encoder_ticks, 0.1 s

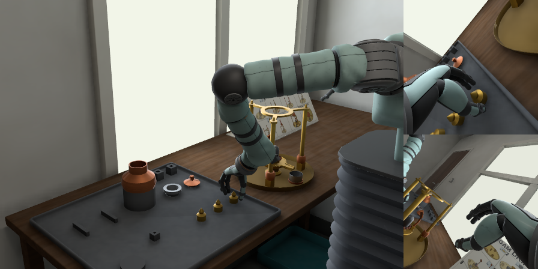R joints 46 87 -77 108 28 38 30, 440 -249 242, 34 62 -71, 46 55 69, 44, tips 12 11 105, 20 68 106, 6 67 105. L joints 71 58 -119 111 22 -58 136, 411 247 33, 0 0 -100, -100 0 0, 41, tips 12 -13 105, 20 -66 106, 6 -66 105. Torso joints 328. Base. Camera -377 1195 698, 65 -67 -36, -72 -70 0
2571,3040,1175,3273,2363,2482,2391,44,12,11,105,20,68,106,6,67,105,2861,2712,694,3311,2296,1382,3596,41,12,-13,105,20,-66,106,6,-66,105,328,0,0,2048

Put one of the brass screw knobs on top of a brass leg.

2571,3040,1175,3273,2363,2483,2391,44,12,11,105,20,68,106,5,68,105,2840,2699,700,3289,2281,1385,3601,30,12,-19,105,20,-61,106,6,-62,105,328,0,0,2048
